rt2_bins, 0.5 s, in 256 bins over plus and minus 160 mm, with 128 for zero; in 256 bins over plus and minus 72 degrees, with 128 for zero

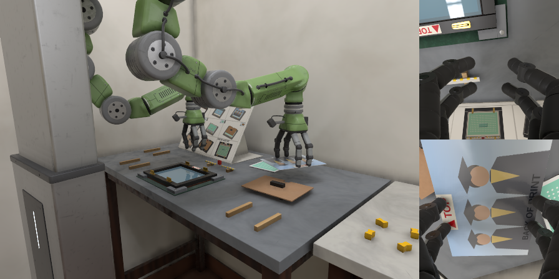R 493 -323 926, 1 0 -100, 52 85 0, 104, tips 18 -60 147, 18 60 147, -18 60 147, -18 -61 147. L 422 60 929, -1 0 -100, 28 96 0, 39, tips 18 30 147, 18 -25 146, -18 -24 146, -18 25 147. Base. Camera -343 -696 1167, 74 65 -19, 66 -75 -2

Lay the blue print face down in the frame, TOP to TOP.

0 84 196 129 128 128 192 75 128 128 128 128 128 128 128 128 128 128 128 128 137 132 128 129 128 139 235 128 117 125 128 143 123 128 142 123 128 113 123 128 128 128
